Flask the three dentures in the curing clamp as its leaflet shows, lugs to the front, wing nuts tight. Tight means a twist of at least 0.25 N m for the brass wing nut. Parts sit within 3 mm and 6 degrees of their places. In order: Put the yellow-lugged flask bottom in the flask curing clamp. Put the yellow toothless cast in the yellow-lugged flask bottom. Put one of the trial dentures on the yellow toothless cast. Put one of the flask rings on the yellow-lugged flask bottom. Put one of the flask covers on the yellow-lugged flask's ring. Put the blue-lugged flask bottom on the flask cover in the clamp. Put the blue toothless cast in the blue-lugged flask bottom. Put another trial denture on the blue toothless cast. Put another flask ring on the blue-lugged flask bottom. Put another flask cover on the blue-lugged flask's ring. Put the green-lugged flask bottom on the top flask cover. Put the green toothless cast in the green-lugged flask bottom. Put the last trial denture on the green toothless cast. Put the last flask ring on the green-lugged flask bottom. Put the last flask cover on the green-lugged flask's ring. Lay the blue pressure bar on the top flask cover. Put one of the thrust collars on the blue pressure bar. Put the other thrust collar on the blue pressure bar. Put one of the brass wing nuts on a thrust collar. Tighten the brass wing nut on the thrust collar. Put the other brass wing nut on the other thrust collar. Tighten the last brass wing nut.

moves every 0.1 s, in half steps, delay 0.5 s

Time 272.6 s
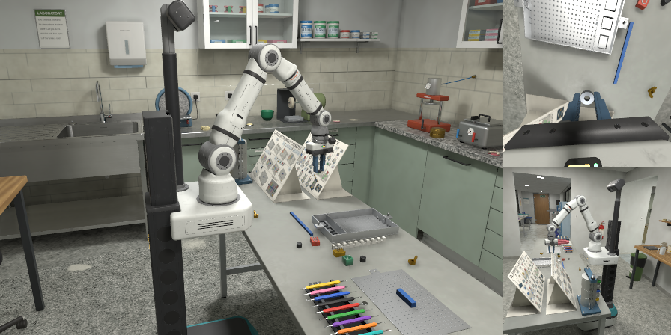C518 R574628650501600500415501447025e515508614

R418472599499476502500
R415474603500476500500
R414474605502476501500
R414476605501476502500
R416476605501476502500
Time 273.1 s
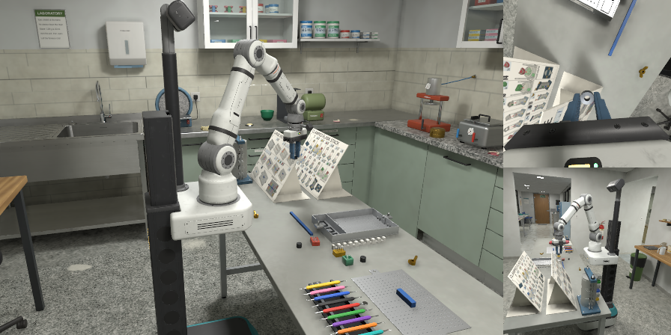C518 R551620675501600500429500430025e502505621

R416478605500476500500
R416478605500476500500
R416480605502476501500
R416482605502476501500
R422486599502478501500
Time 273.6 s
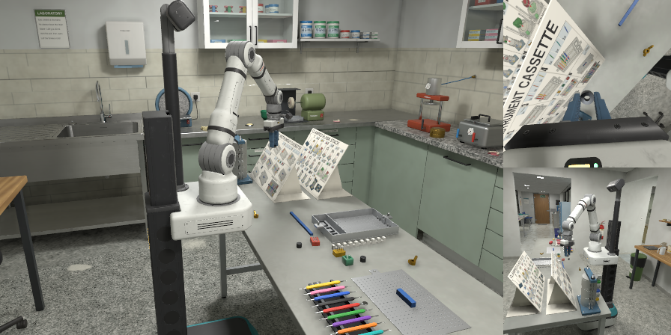C518 R529613701500600500446500416025e493507630

R434490587500482500500
R456494560499488502500
R473498536501492502500
R487498517502496501500
R493500509
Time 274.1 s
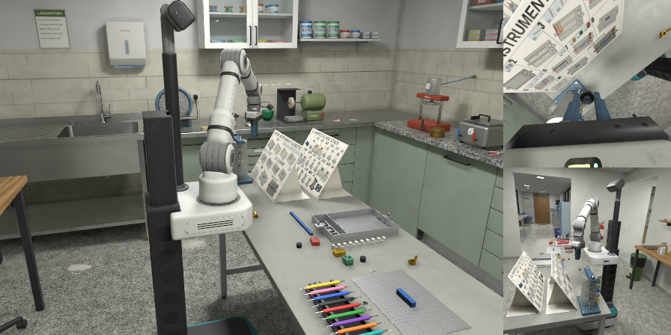C518 R506608729501600500466500406025e486514646

R497500503500498500500
R499500502
hold
hold
hold
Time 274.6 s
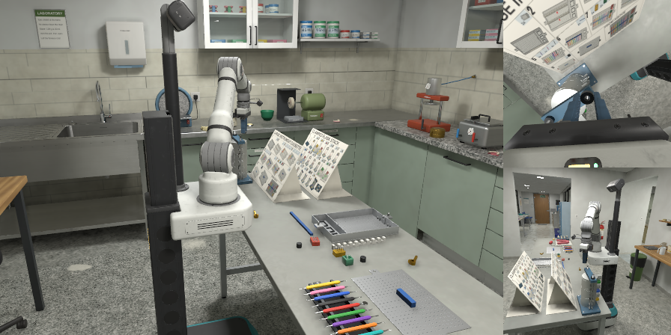C518 R495606743500600500476500403025e482522655

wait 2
R484504504
R473510509
R475514508
R489516503
R498516499
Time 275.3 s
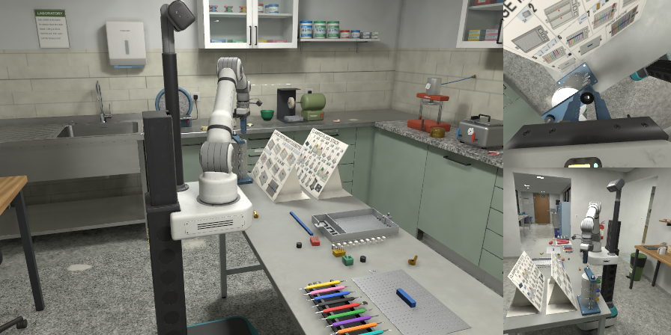C518 R494606744500600500477500403025e482522656

R499516502
R498512501
R496506501
hold
R496500501
